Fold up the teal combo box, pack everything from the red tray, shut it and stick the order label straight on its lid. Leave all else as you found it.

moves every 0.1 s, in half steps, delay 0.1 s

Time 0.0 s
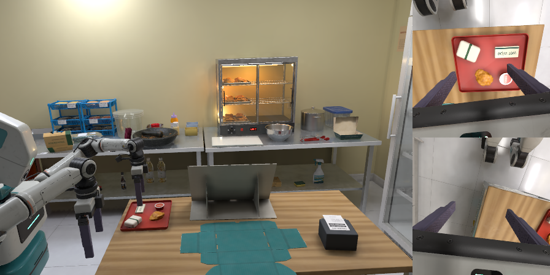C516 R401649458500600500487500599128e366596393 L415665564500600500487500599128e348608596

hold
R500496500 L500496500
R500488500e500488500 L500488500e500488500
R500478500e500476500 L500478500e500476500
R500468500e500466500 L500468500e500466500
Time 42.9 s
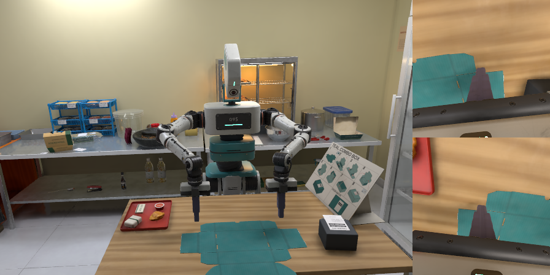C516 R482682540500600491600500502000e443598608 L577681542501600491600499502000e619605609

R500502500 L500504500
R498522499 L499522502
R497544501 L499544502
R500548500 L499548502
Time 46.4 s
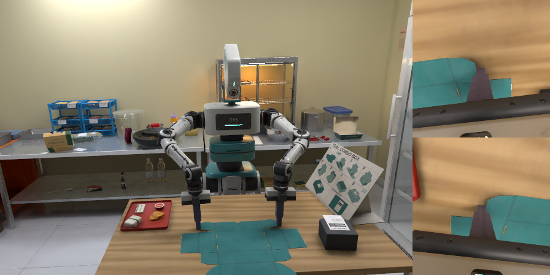C516 R484691540511599492599490503000e442605609 L575691542489599491599511501000e621612611

R520470499500496461500 L481472499498504538500
R526470499500496461500 L475472499500504539500e532506517
R532472500502498462500 L468472498501504537500
R543474500501498477500 L456474498499502523500
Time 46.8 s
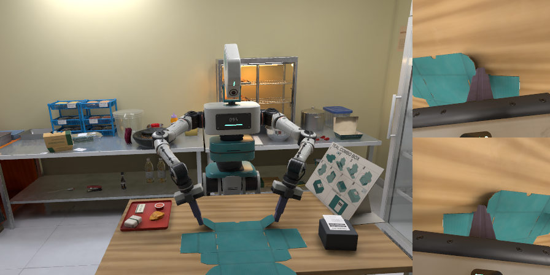C516 R489685540539592493592461506000e435608613 L569685542461592492592539498000e628614614

R553476501 L447474499
R562480507500500504500e520480486 L438478504500498496500
R560490511500502511500 L439490508500498489500
R562508507500502517500 L440510506500498483500
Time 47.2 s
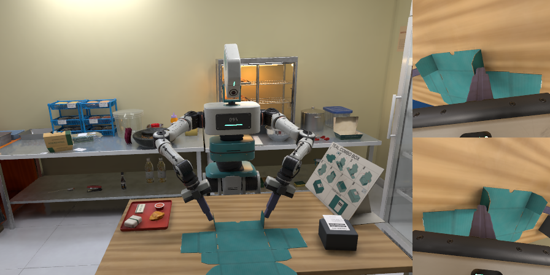C516 R502681541539592493592462506000e439605610 L557681542462592491592539499000e623612612

R557528503500502522500 L444526500500498478500
R545540500500502522500 L456540498501498477500
R530546501500502522500 L470546499500498478500
R516538502499502514500 L483538500501498487500
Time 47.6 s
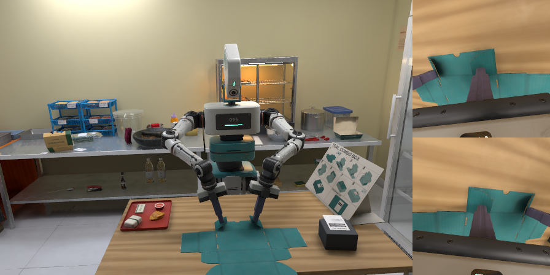C516 R512688541523597492597477504000e452606605 L547688542477597491597523500000e607612607

R506520500 L494520500500500496500
R497476503 L503478503
R489434506500500500510e475458503 L510436506498500499510e527462496
R485426511495500502507 L517426511494498498507
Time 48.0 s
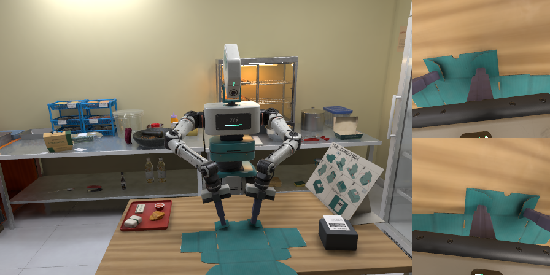C516 R512684542521597491598480504000e451602605 L547684543480597490598520500000e608609607

R483444517488500504514 L519444518489498496514
R482468519480502507500 L516468519480498492500
R483482517472504511522 L515482517475496488513
R485492518470504512500 L514490518473496487500
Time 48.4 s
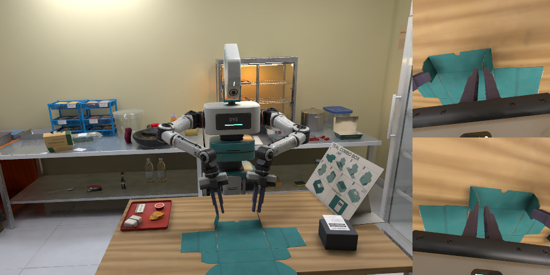C516 R508675546515596476599486505022e441594608 L551676547486596476599514500023e619604609

R485494518470504510509 L514494518470496488509
R482496519472504511500e478482513 L516496519470496488500
R481496521472504511509e483488511 L517496522470496488508e520490508
R484494519470504510500e486494509 L517494522471496486500e511490504
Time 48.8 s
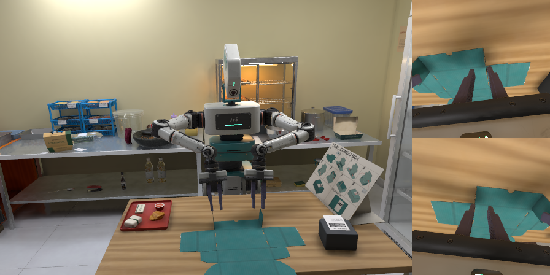C516 R504674550506589455600495504040e435591612 L554674551496589454600505501040e625601611

R484496519470504510500 L516494519473496487500e504498501
R489496511481504505500 L508496512483498493500e502500501
hold
hold
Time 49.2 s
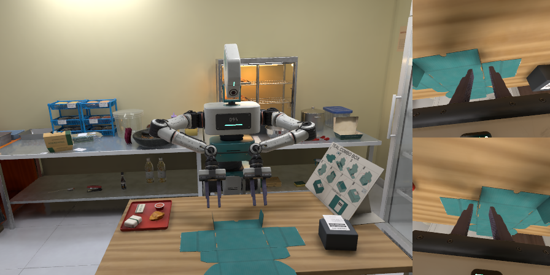C516 R502673553502582442600499502040e434591613 L556673554501582443600500502040e626601611

hold
R498524495499498502494 L497524497500498500494
R495548485499498502486 L495546490500498500486
R495562470502498501500 L495562474
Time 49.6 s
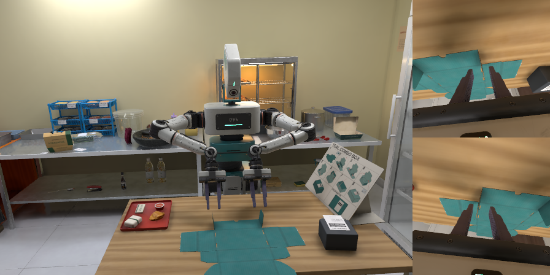C516 R501678551501582442600500503030e435594612 L556678553502582443600500503040e624604611

R500560461e521530489 L500562461e490518498
R502538473e517518494 L502540473e484516496
R501512492e505506498 Le494512500
Re497498501 L499500502
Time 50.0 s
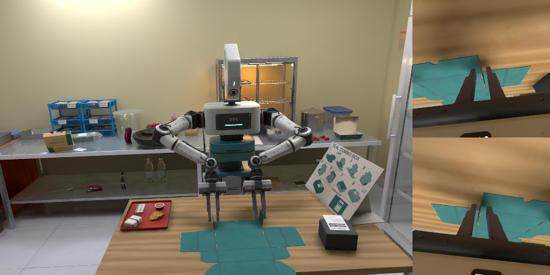C516 R501687546502582443600500504026e438599610 L556687547502582443600500503026e621608610

R499500502498500499474 L499500502500500500474
hold
hold
hold
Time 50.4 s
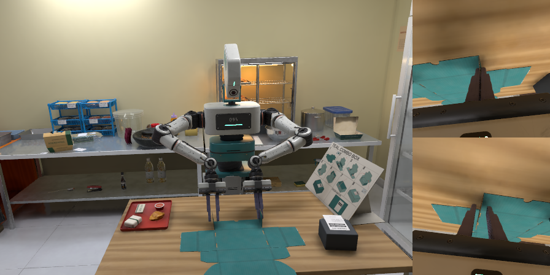C516 R501687546502582442600500504018e438599610 L555687548502582443600500503001e622608610

hold
hold
R499498502504500500500 L501498503503500499500
R503494519517500500500 L505496519515500500500
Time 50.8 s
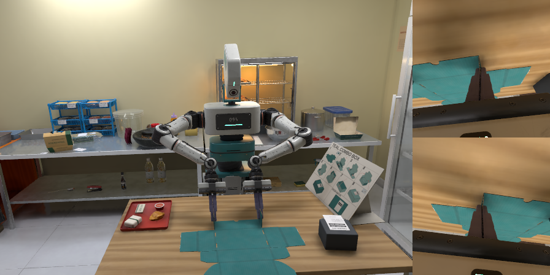C516 R501687546502582443600500504001e437598610 L555687548502583444600500503001e621608610

R508490540532502502500 L509492538530500501500
R511490549538502502500 L511490547536500501500
R511490549540500503500 L511490547538500502500
R510492547540500501500 L511490547540500501500
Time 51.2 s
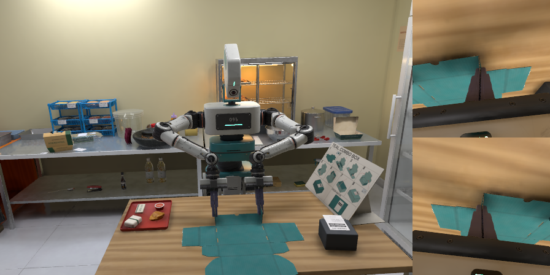C516 R503685555501594465600500503001e440594609 L557685557501594466600500503001e623605611

R510492547540500501500 L511492547540500501500
R510494547540500501500 L510494547539500500500
R510494547540502503500e529498488 L510494545539500500500e491500496
R510496547540502503500 L508494544539500500500e485496494
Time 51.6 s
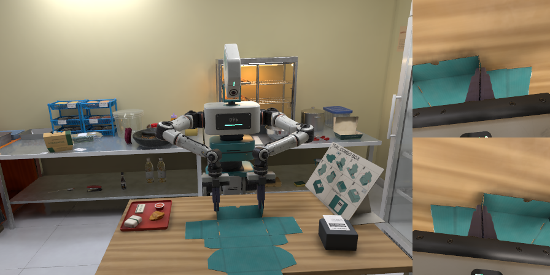C516 R506683566500600494600500503001e444593607 L560683567500600495600500503001e623604610

R510494545540500501500 L511494543539500500500
R510496545540500501500 L510498545540502501500
R510500547540500503500 L510500545540500501500
R510500545540500503500 L511500543539500500500
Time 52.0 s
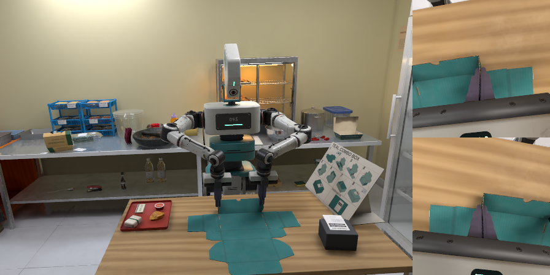C516 R508682575499597524600500503001e452597604 L562682577499597525600500503001e619605609

R510500540536502501517 L510500540536500501517
R505500526523502501500 L506500524522500500500
L501500509
L499500502500500500500
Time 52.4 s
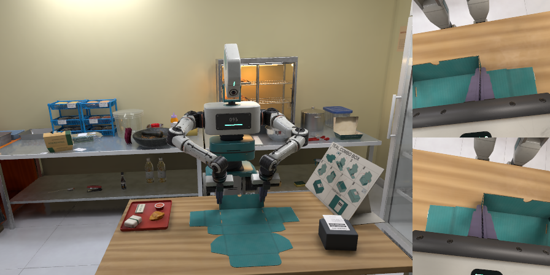C516 R509682581499591541600500502018e457600603 L563682583499591541600500503001e615608608

R500500500
hold
R500500494 L501500492
R501496460496500500500 L501496460498500499500
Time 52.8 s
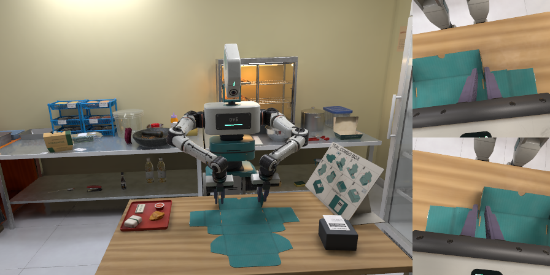C516 R509682581499591541600500502018e457601603 L563682582499591541600500503018e615608608

R498496424492500499497 L504494424494500500497
R486500411486500499500e540494492 L517498412485500500500
R472504414477500499500 L532504414475500499500
R462506416470500501500 L545508417468500498500
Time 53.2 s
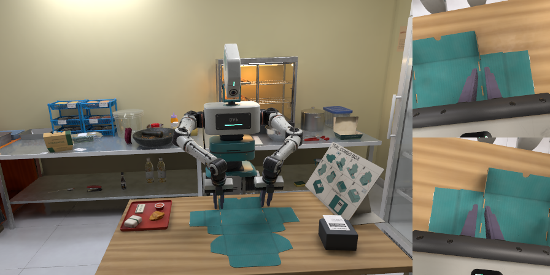C516 R506682563500595531600500502015e464600602 L567682565499595532600500503018e608606606

R455510418466500499492 L551510419466500499500e535484505
R450512418466500499500 L552512422464500499492
R450512420466500499495 L553512424465500497485
R452512421464500499500 L553512424466500499500
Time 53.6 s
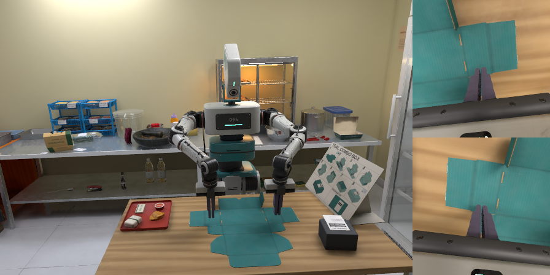C516 R496684545500600507600500502000e457599603 L578684548500600507600500503000e615604608

R453512428468500500500 L550510427468500500500
R470508456480500501500 L530506456481500499500
R491502484 L510502487494500500500
hold
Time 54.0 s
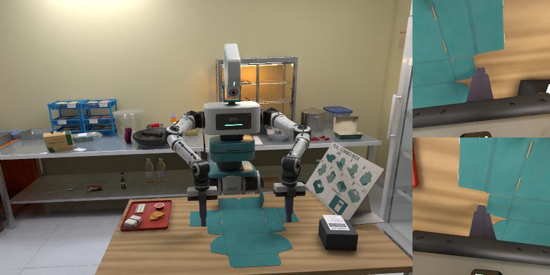C516 R489686535500600492600500503000e453600604 L585685538500600492600500503000e619605609

L500500500
R500502500 L500504500
R500516500e504500500 L499516497
R501530498 L499530497
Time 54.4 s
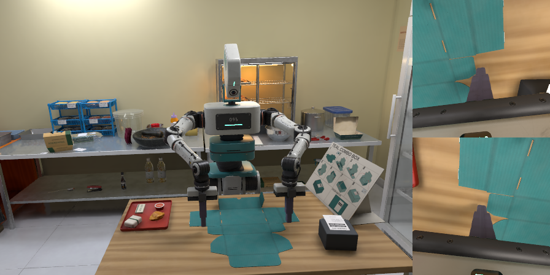C516 R489687535500600492600500503000e454600604 L585687538500600492600500503000e619606609

R501534496 L501536496
R503534497 L500532496
R509520499 L492520499
R513506501 L486506499
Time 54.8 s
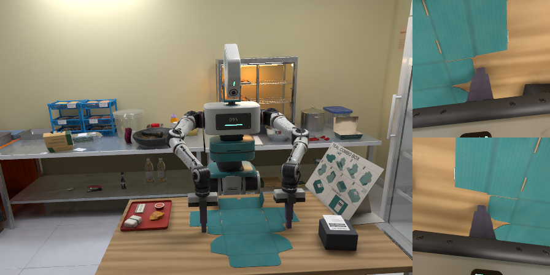C516 R490693535500600492600500503000e456604603 L585693537500600492600500503000e616609609

R513502501 L487502499
L494500500
R506498500 L498498499
R506494500 L496494499
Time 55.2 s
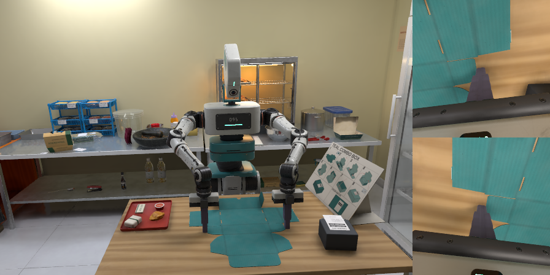C516 R491693535499600492600501502000e457604603 L584693537501600492600500503000e615609609

R509480499 L494480500
R511468500 L491466501e505476498
R517462500499500497500 L486462499
R519466501 L483466500
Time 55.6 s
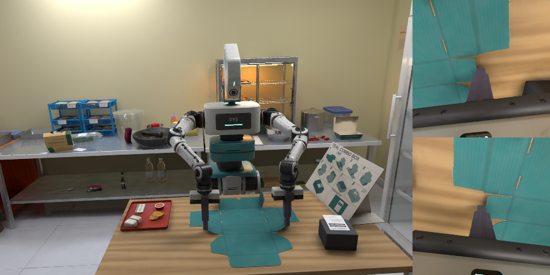C516 R492687535499600491600501502000e456600603 L583687537501600492600499503000e616606608

R514480501 L486480499
R506492500 L496494500
R487502499 L513502501
R474510501 L525508501
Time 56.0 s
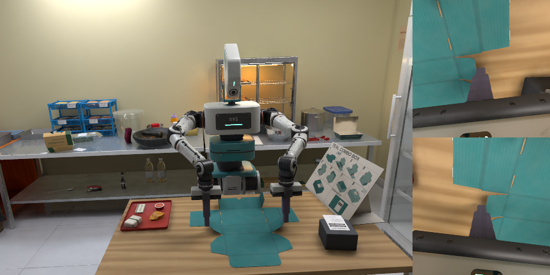C516 R493685535500600491600500503000e456599603 L582685537500600492600500503000e616605608

R480534501 L519532501
R496554500 L504554500
R507540498 L494542500
R511512498499500497500 L489512500499500502500
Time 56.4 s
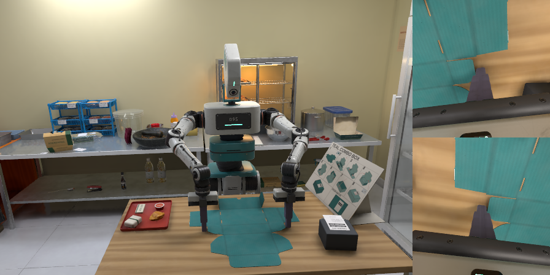C516 R490693535500600492600500502000e456604604 L584693537500600492600500503000e616609609

R513492501500498485500 L487492499499502514500
R513482501501498470500e459498512 L490482498499502530500
R515474500501496464500e456500515 L486474499498504538500
R520470497500496461500 L479470498498504538500
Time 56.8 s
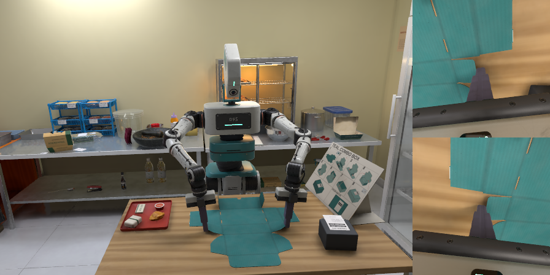C516 R493690535519598492598482504000e449604606 L582690537481598491598519501000e623610611

R528470500500496461500 L473470498500504539500
R534472501501496464500 L465472497499504536500
R547474501502498477500 L454476497500502522500
R554474500 L447476499e486486492
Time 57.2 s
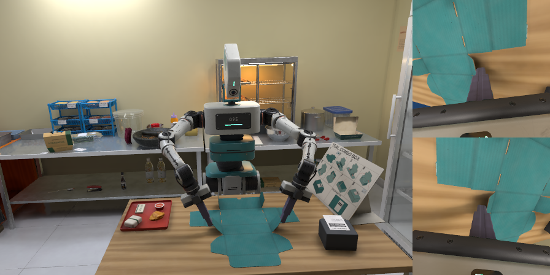C516 R500683535542590493591458506000e445607608 L575683536459591491591542498000e626613613

R562480507500500504500 L438480504500500496500
R560492511499502513500 L439492508501498487500
R559510508499502519500e547482484 L440510506500498483500
R557528503498502521500e566490479 L444526500500498478500
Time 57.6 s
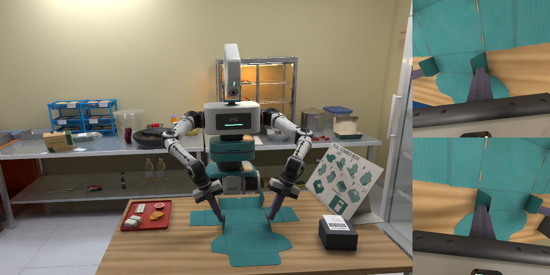C516 R514682536535594493594466505000e453604604 L561682537465593491594535499000e619609610

R545542500500502522500e570502487 L458542498501498477500
R528546500498502521500e565510487 L470546499500498478500
R514538501499500514500 L485536500
L496516500500500496500
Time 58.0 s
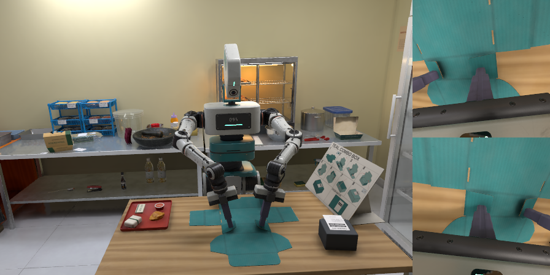C516 R521690537521597492598479505000e466605602 L554690537479597491598521500000e606610607

R495470507 L504472506
R488428515 L511430515500500500500
R472416523 L528416526
R455430532 L546430535
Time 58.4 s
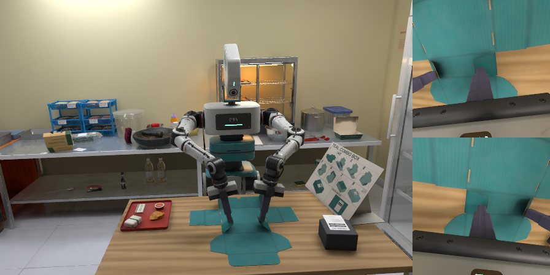C516 R518679540521597491598480505000e458598603 L557679540480598491598520501000e614605608

R434454536e418460524 L564452540e583472524
R420472540 L575472544e588478534
R415492542503500503500 L583492545503500497500e578490537
R413508541506500507500 L586506544505500493500e565496536
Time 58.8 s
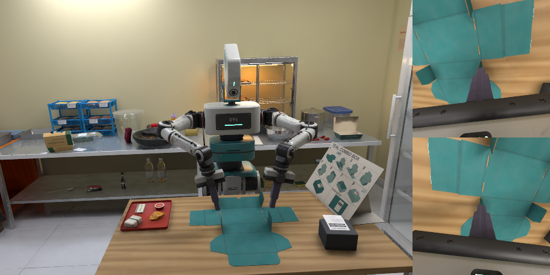C516 R502672548520598491598480504000e440592609 L573672550481598491598519501000e632600615

R414524537506500511500 L583524541506500490500e550496530
R417534536508502514500 L581536540508500486500
R418540534509502516500 L579540540508500484500
R419540533506500517500e474500518 L580540538508500484500
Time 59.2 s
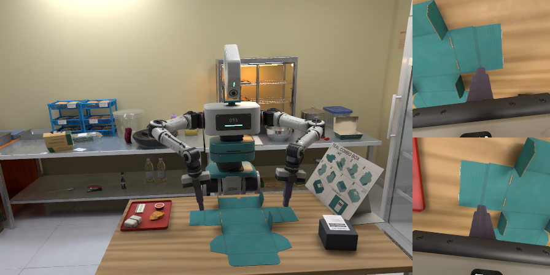C516 R483678556510599496599490503000e430593615 L590678559490599495599510502000e642601621

R420542535506500517500 L580542538508500484500
R425536533507500516500 L574538536508498486500
R453524520 L545524522506498491500
R485508505 L514506508501500496500
